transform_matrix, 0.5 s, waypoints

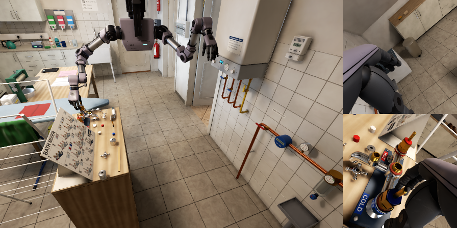R 369 -545 105, -7 2 -100, 99 -8 -8, 54, tips 15 8 124, 23 77 126, 5 77 125, -11 40 66, -27 38 59. L 593 424 530, 0 0 -100, -100 0 0, 96, tips 15 12 123, 26 -105 124, 5 -106 125, -16 -106 122, -40 -102 103. Base. Camera 1658 -108 831, -80 22 -57, 25 97 3
right matrix: 0.083 0.994 -0.074 0.369 0.996 -0.082 0.021 -0.545 0.015 -0.075 -0.997 0.105; gripper: 0.054; thumb: 0.015 0.008 0.124; index: 0.023 0.077 0.126; middle: 0.005 0.077 0.125; ring: -0.011 0.040 0.066; little: -0.027 0.038 0.059
left matrix: 0.000 -1.000 0.000 0.593 -1.000 0.000 -0.001 0.424 0.001 0.000 -1.000 0.530; gripper: 0.096; thumb: 0.015 0.012 0.123; index: 0.026 -0.105 0.124; middle: 0.005 -0.106 0.125; ring: -0.016 -0.106 0.122; little: -0.040 -0.102 0.103
base: 0.000 0.000 0.000

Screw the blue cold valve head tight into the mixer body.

right matrix: -0.418 0.909 -0.003 0.369 0.909 0.418 0.002 -0.529 0.003 -0.002 -1.000 0.107; gripper: 0.046; thumb: 0.015 0.015 0.124; index: 0.023 0.078 0.125
left matrix: 0.001 -1.000 0.000 0.593 -1.000 -0.001 0.000 0.425 0.000 0.000 -1.000 0.530
